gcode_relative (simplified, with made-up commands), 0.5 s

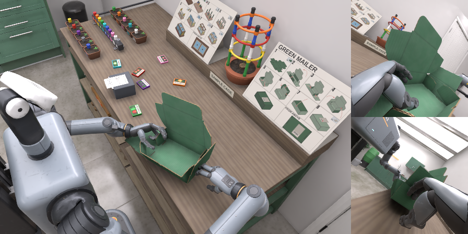R 512 -172 881, -16 60 -78, -20 75 63, 55, tips 17 11 124, 27 83 124, 6 82 125, -13 40 67. L 445 88 866, 23 -95 -19, -95 -18 -26, 51, tips 15 -13 124, 27 -80 125, 6 -81 124, -13 -40 67. Base. Camera 144 -531 1819, 35 56 -75, 86 -51 2

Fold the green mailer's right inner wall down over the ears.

T1 G91 G1 X0.4 Y0.9 Z0.4 A0.0 B0.0 C0.0 S56.5
T1 M100 (middle) 0.0 1.0 0.4
T2 G91 G1 X0.0 Y-0.3 Z0.1 A-0.3 B0.2 C0.1 S50.5
T2 M100 (thumb) 1.1 -0.3 0.0
T2 M100 (middle) 0.0 1.1 0.4
